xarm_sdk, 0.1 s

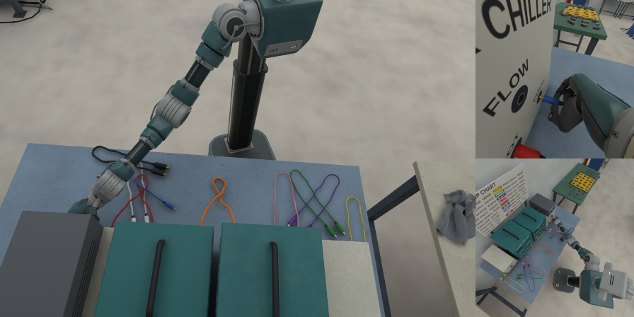R 444 -778 41, 45 -18 -88, -37 -93 0, 2, tips 16 35 105, 18 57 108, 7 46 63, -10 43 56, -22 42 51. Base. Camera 856 -454 1108, -44 21 -87, 30 95 8
arm.set_servo_cartesian([443.6, -777.9, 40.5, -179.8, -28.9, -22.0])
arm.set_gripper_position(16)
arm.move_thumb(16.2, 34.7, 105.5)
arm.move_index(18.3, 57.4, 108.1)
arm.move_middle(6.6, 45.5, 62.5)
arm.move_ring(-10.0, 43.4, 55.7)
arm.move_little(-21.9, 42.0, 50.7)
base.move(0.0, 0.0, 0.0)

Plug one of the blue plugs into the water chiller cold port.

arm.set_servo_cartesian([450.3, -779.0, 41.6, -179.8, -29.0, -22.0])
arm.set_gripper_position(0)
arm.move_thumb(19.8, 53.4, 94.7)
arm.move_index(22.9, 38.2, 95.8)
arm.move_middle(6.6, 45.6, 62.4)
arm.move_ring(-10.1, 43.6, 55.6)
arm.move_little(-21.5, 42.0, 50.6)
